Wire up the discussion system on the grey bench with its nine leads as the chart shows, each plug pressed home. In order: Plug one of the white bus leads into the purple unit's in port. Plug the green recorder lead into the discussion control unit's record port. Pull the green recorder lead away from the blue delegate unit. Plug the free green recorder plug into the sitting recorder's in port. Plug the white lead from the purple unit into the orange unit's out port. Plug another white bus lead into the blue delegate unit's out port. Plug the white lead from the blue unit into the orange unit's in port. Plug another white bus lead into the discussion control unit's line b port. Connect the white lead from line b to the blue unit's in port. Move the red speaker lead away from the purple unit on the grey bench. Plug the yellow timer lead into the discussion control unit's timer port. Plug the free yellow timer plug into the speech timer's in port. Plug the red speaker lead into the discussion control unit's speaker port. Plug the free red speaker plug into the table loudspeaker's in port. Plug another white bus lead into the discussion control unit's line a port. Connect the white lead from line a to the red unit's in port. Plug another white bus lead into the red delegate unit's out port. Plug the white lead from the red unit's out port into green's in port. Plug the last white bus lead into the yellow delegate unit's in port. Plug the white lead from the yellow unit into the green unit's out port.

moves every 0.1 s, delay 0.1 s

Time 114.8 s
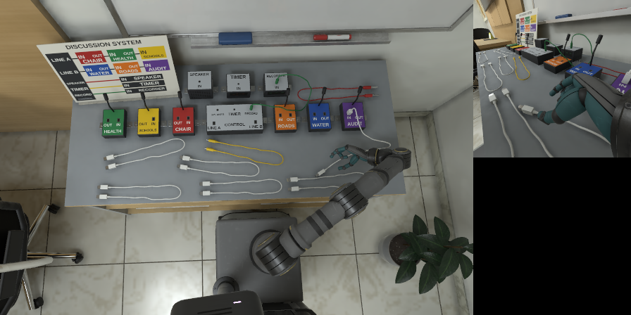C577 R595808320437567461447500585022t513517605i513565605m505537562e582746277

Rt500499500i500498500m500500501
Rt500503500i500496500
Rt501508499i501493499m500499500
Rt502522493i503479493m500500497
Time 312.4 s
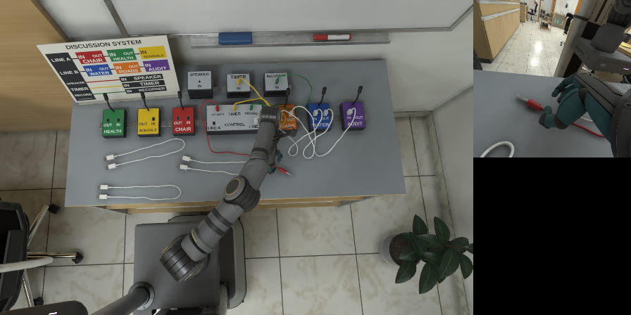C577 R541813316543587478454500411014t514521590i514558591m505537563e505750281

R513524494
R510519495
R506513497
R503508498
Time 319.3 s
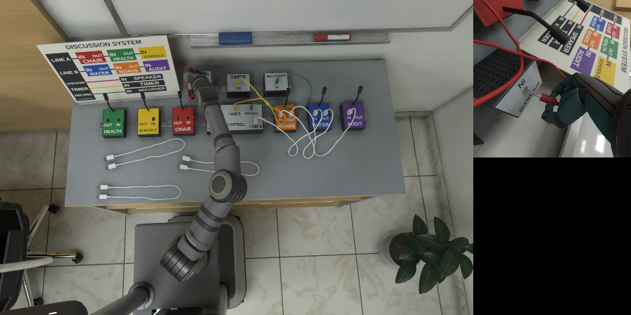C577 R465788401529562573405509530003t514528590i516548593m505538552e495739285

R499503504
hold
R500501501500501500500
R501501498504501501500
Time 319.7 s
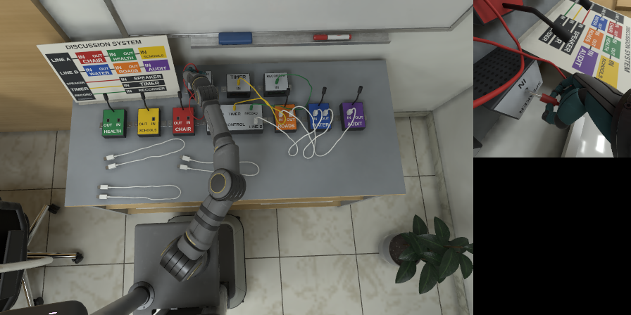C577 R464789402529562573405509530003t513528590i516548593m505538552e494740286

R502501495510500503500
R503502491516500505500
R504503489518500506500t503510496i502489494
R504504490516500505500t503512495i502487492
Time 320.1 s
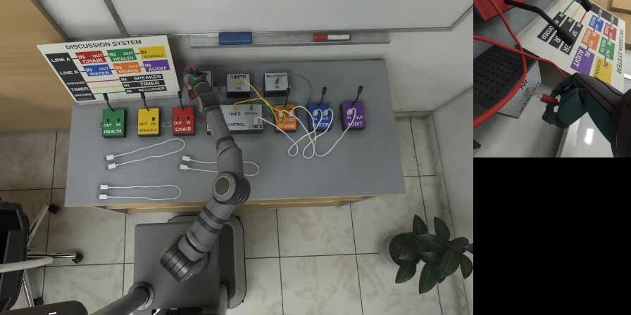C577 R465788400527553580405502531003t513528590i516548593m505538552e497740284

Rt504513494i503486491
Rt504515493i503485490
Rt505516492i504483488
hold
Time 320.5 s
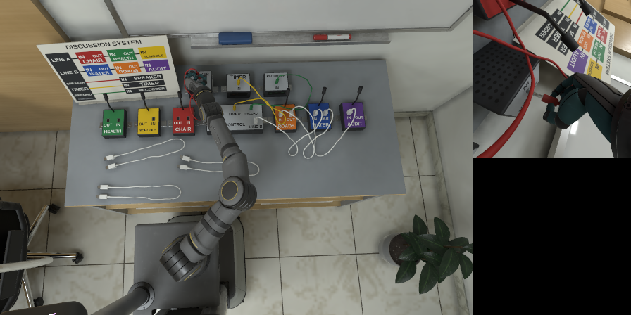C577 R466788398526545586405495531001t512529589i516548593m505538552e502741281

hold
hold
R500500500500500500500
R500496501
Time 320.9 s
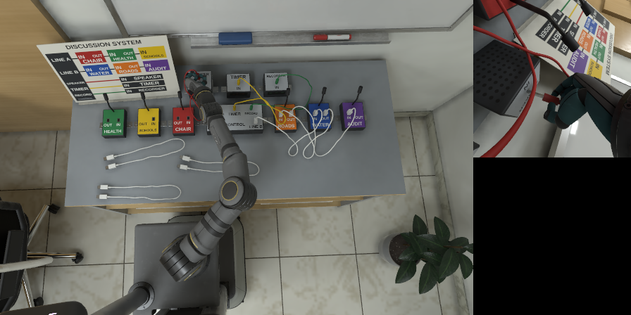C577 R466788398526545586405495531000t512530588i515548592m505538552e502741281

R499496502498500497500
R499496503496499495500
R498497504494499493500t503511496i503486491
R499498504493499492500t502506499i502490495
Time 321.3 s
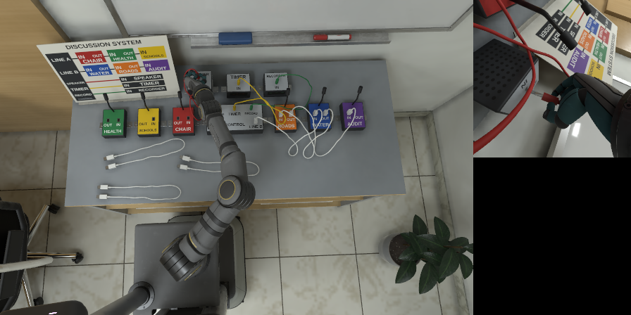C577 R465787399527546585405499531000t513530588i515548592m505538552e500739281

R498499505493499492500i502491495
R498499504494499493500
R499499503496499495500i501490494
hold
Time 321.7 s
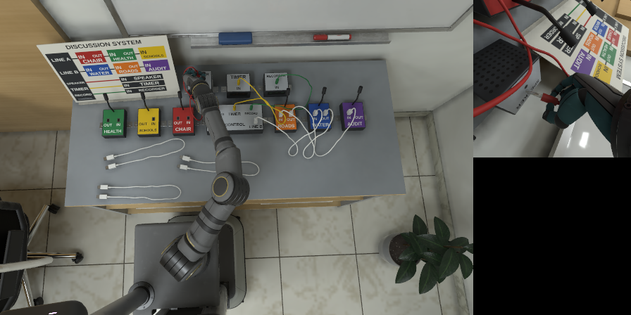C577 R465787400530550581405510529002t513529590i516548593m505538552e496737283

R500499500499500499500
hold
hold
hold
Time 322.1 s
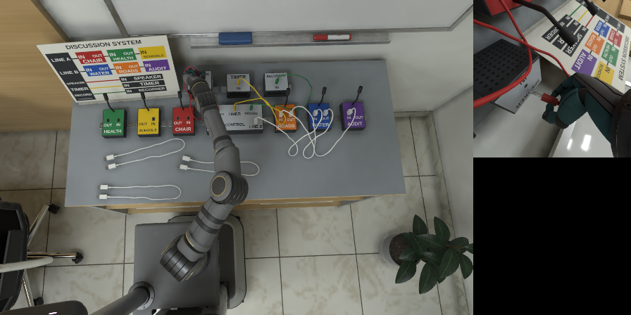C577 R465787401531551581405512529002t513529590i515548593m505538552e495737284

hold
R501500500497500502500
R501500499494500503500
R502500498492500504500
R502500497492500505500
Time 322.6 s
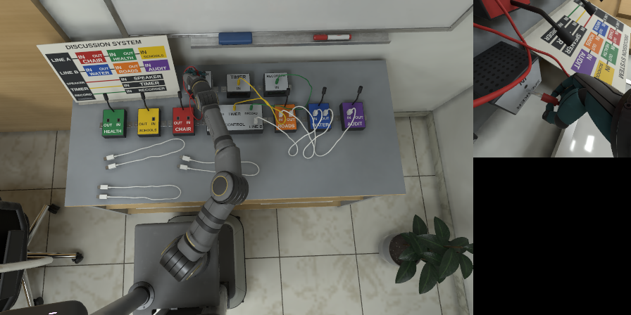C577 R465787400530555578405511528002t513529590i515548593m505538552e496738284

R502500498492499505500
R502499498492499505500
R501501499
R500502500497500502500
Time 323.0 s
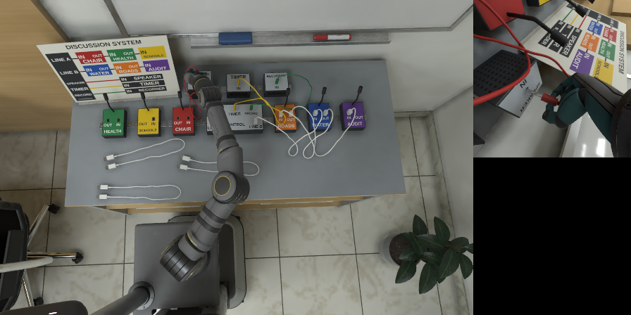C577 R465787399526564573404508527002t513529590i515548593m505538552e497741285

R499504502
R499504503
R499503504
R499502504
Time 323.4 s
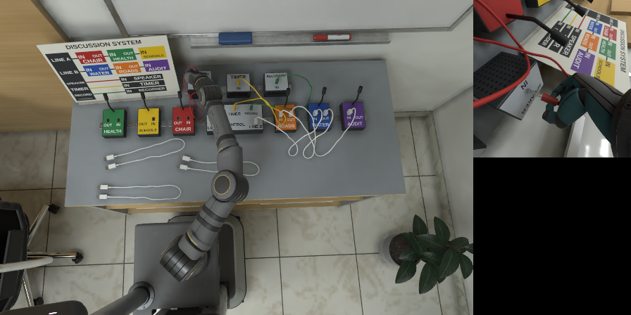C577 R465789400525565572404508526002t513529590i515548593m505538552e496742286

R499502502
R500501500501500500500
R502502496507500502500
R503502493513500505500
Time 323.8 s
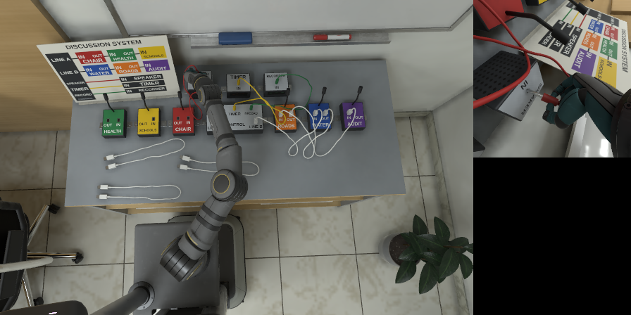C577 R465789401525565572404507527002t513529590i515548593m505538552e496743286

R504504490518500507500t503509496i502489493
R504504489518500507500t504511495i503487492
R503502493513500505500t503510495i501490494
R502499496507500503500t502508496i500493496
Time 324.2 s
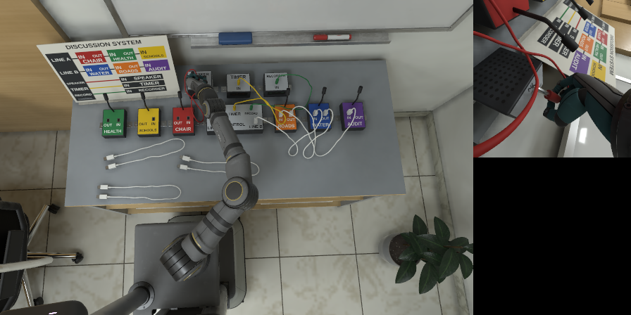C577 R466790398521551583404495527000t514533588i517541589m505538552e504746281

Rt502509496i501492496
Rt502508496i501493496
Rt502506498i501495498
R500499500t502507497i501494497
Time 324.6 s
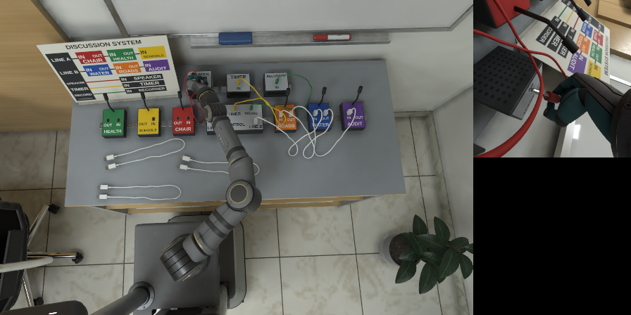C577 R466790397520548585404492527000t514533589i517541590m505538552e506748279

R500495500
R500489499
R500481498
R500474496
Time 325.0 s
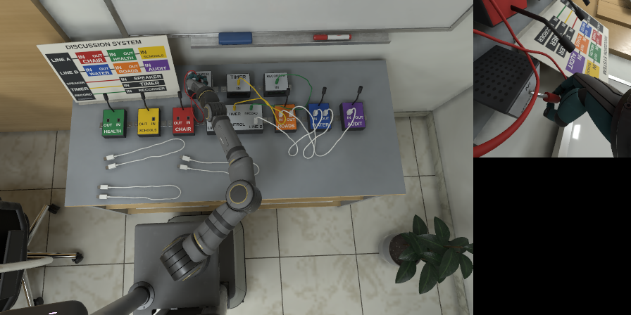C577 R466788397520548585404492527000t514533590i516541591m505538552e506747279

R504467489499498500500t502508497
R509463481498495500500
R515465471497491501500
R518471464496487501500t502510495i502492494
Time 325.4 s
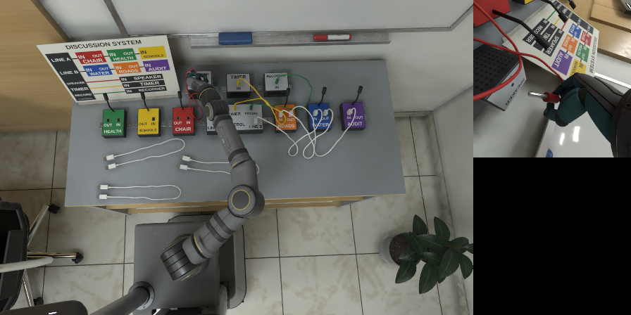C577 R468776393517550585403493524000t514533590i516541591m505538552e508742275

R518478459495484501500t502511494i502490493
R516484455495482500500t503513493i503489492
R512490453495480500500t503514491i503487490
R509495451495479500500t503516490i503486489
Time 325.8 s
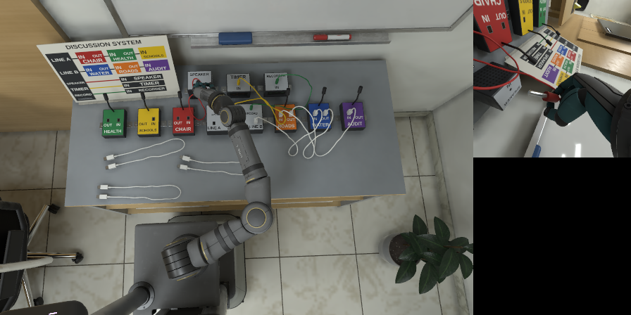C577 R473769378501554584400493506000t514534590i516541591m505538552e517747265

R506501450495479500500t504516489i504485488e514524478
R504506451495479499500
R502510451495479499500
R501512452494479499500t504516489
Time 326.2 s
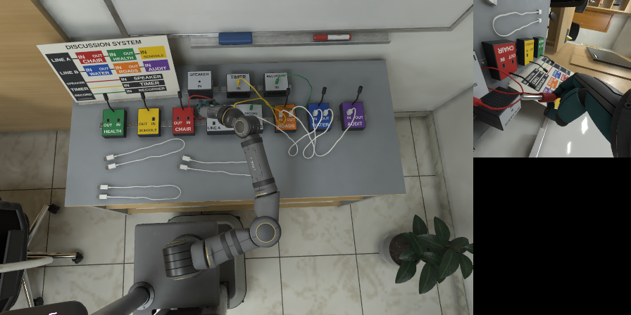C577 R475770361482559579402494482000t514534590i516541591m505538552e522754256

R502514453494479499500
R502515453494480499500
R502514461495483499500
R501509476496489499500
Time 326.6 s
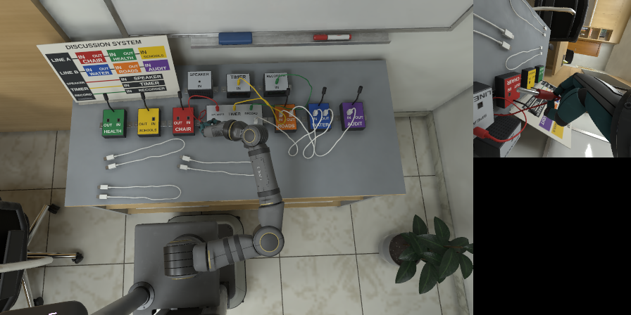C577 R475774344465564569409494460000t514534590i516541591m505538552e525759249

hold
hold
hold
R500500500500500500500
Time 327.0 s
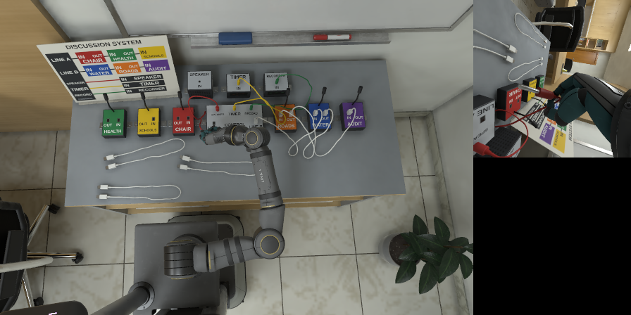C577 R475776340461566565411493454000t514534590i516541591m505538552e525760248

hold
hold
hold
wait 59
R501502496499498499500
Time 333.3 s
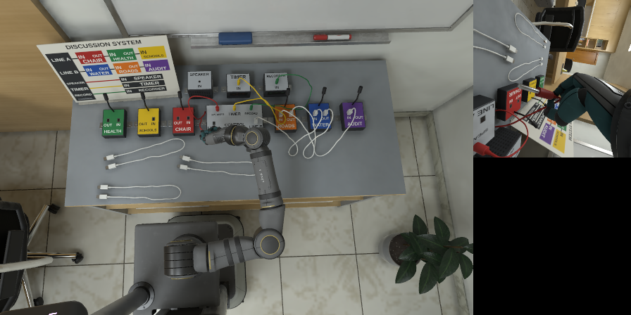C577 R475776340461566565411493454000t514534590i516541591m505538552e525760248

R503504491498496498500
R505508484497493496500
R507511478496491495500
R509515472495489493500
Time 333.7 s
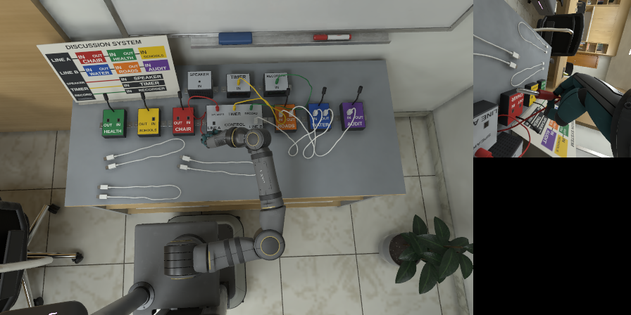C577 R476778336460568561414495450000t514534590i516541591m505538552e525760247

R511518467494487493500
R513520465494486492500
R514521465494487493500
R514522466494488493500
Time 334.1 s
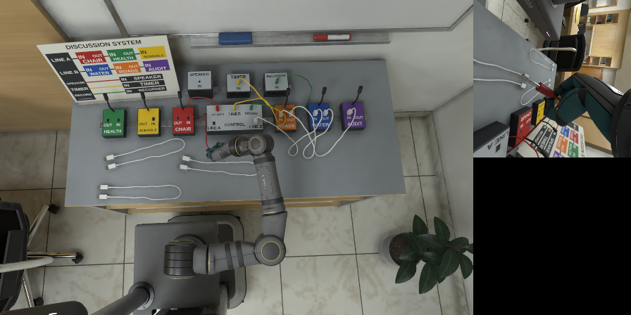C577 R480784324458575551422498437000t514534590i516541591m505538552e526759243

R514523467494488493500
R513525468495489494500
R510527469495489494500
R506531471495490494500e501508489
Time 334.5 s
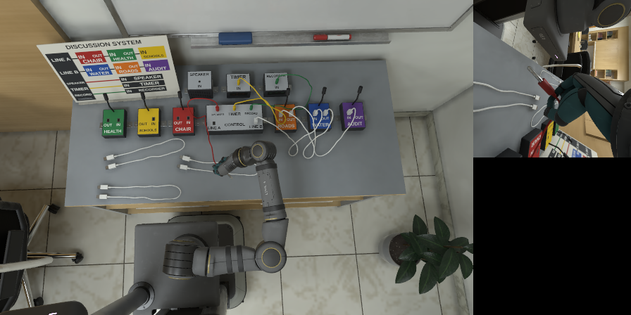C577 R485793312457581540431500427000t514534590i516541591m505538552e526759238

R501534475495490494500
R495537480496490494500
R489537485496491495500
R484533490497493496500
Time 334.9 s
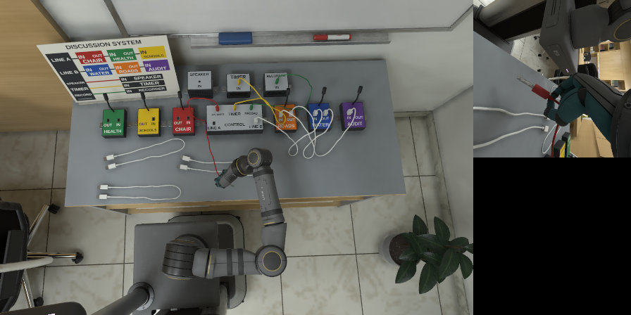C577 R486805303459586531440500420000t514534590i516541591m505538552e526762234

R482528494497495497500t503513492i503488491
R482522497498497498500t502510494i502490493
R483517498499498498500t503512493i503489492
R485513499t503513492i503488491
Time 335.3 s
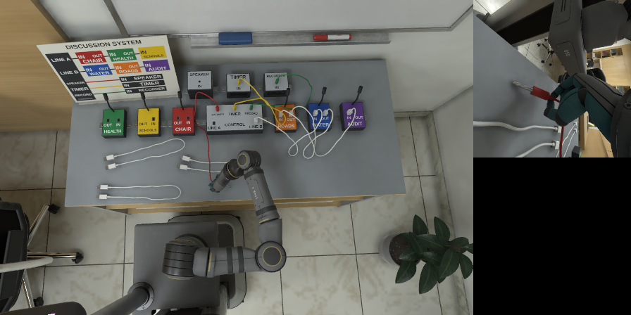C577 R480815301460588526445500416000t514534590i516541591m505538552e526764236

R488510500500499499500t503515490i503486489
R491507501t504516489i504485488
R494504501
hold
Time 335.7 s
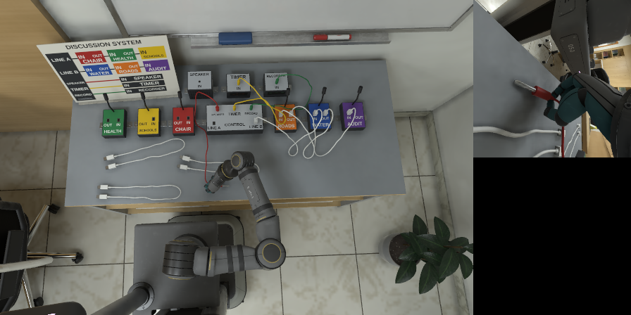C577 R476819301461588525446500416000t514534590i516541591m505538552e526765238

R499501500
hold
hold
hold
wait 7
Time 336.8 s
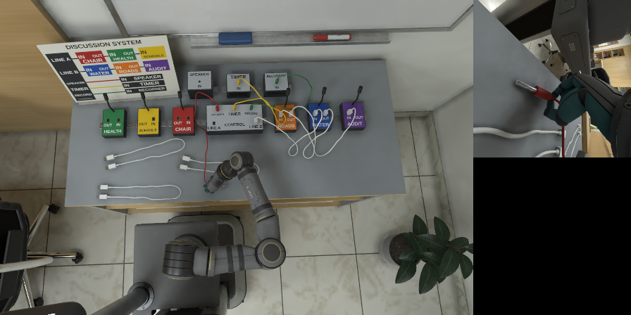C577 R475819301461588525446500416000t514534590i516541591m505538552e526766238

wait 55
Rt502508496i501494494m500499502
Rt500492500i498512500m500499503
Rt498480501i497524501m500499506
Rt499480501i498522502
Rt500485500i498515500m500500505
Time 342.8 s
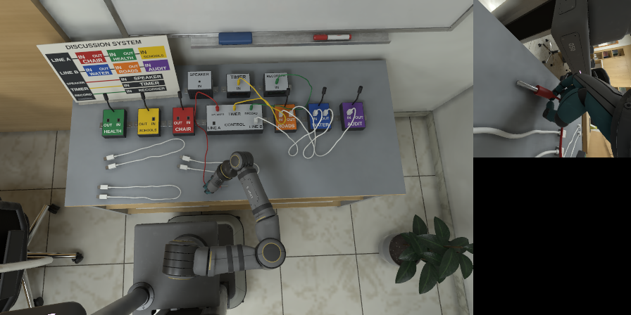C577 R475819301461588525446500416005t513527591i515552591m505537556e526766238

Rm500500505
hold
hold
hold
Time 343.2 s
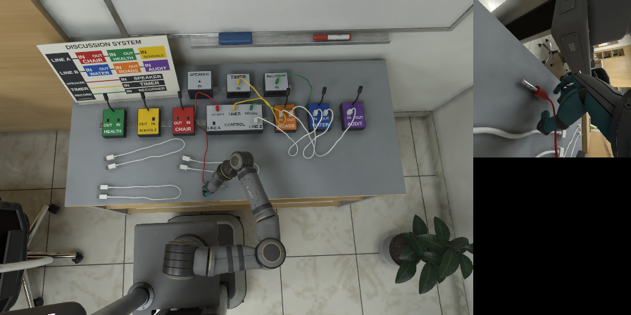C577 R475819301461588525446500416027t513512591i513566592m505537562e526766238

R500498500
R501495499
R503490498
R503481496499499497500
R502473495497497493500
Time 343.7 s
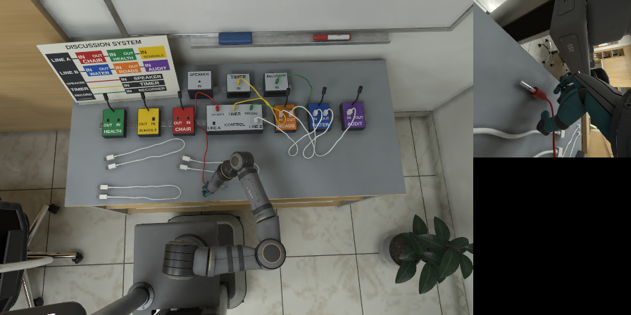C577 R475818300461588525446500416027t513512591i513567592m505537563e526765238

R499467494495495487500
R496466495493494483500
R494471496493494483500e495470521
R494478498494495486500
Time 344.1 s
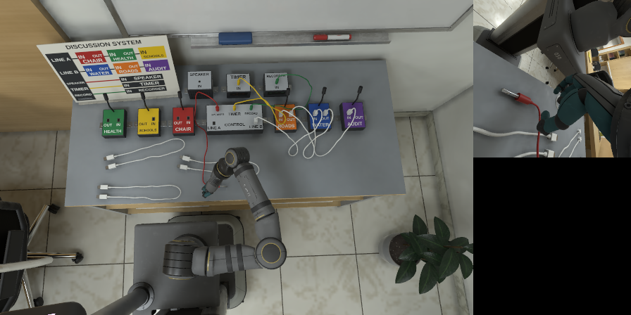C577 R476808298472594519451503413027t513512591i513567592m505537563e526755240

R496487499
hold
hold
hold
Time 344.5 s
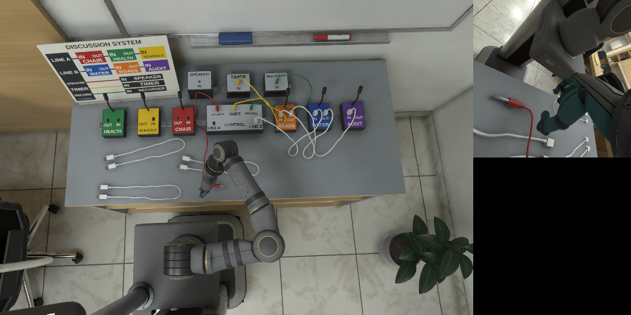C577 R475802297483598514455504411027t513512591i513567592m505537563e525749245

R500500500
hold
R499496500500499498500t500505500i500495500
R498491501500498494500
R495484502501495488500i500495500
R491480503501493480500i500495500
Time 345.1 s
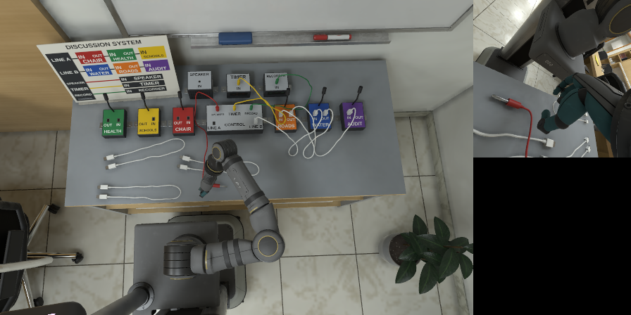C577 R475801297485598514456506410022t513515591i513563592m505537563e524748245

R489485505500491475500i500496500
R489500505497491472500t500501500i500497500e477473541
R492514505494491472500t501503500e475482546
R495522504491491472500t500501499i500498499e471488549
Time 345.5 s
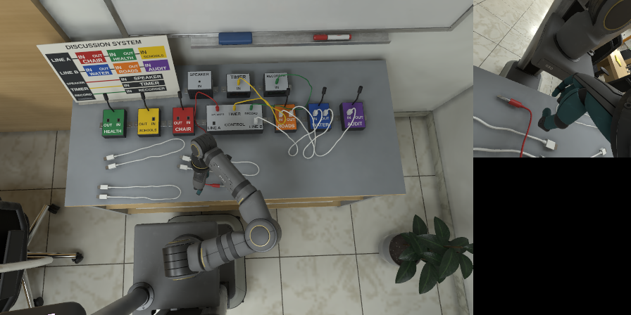C577 R472796298510599513467516407017t513518591i514558592m505537563e519738255

R499524503488491473500t500505499i501494498m500500498e464486549
R501525502486491475500t500501500i500499500m500500499e460491548
R502522502485492478500t500503499i500498499m500500499e459494543
R502518501487493482500t500500501i499503501m500500501e463498536
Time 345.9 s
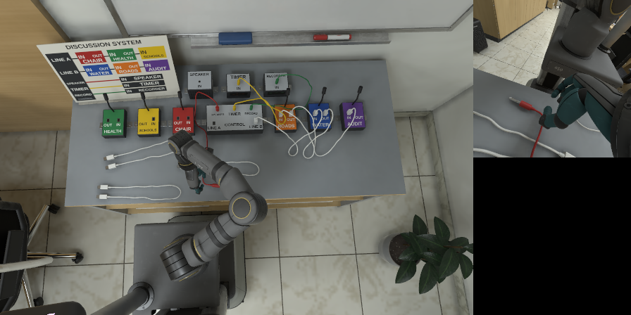C577 R472804299541591503483511402012t514521590i515554591m505537561e507734272

R502514501490495487500e471498525
R502511500494497493500e481498515
R502508500i500501500e489499507
hold
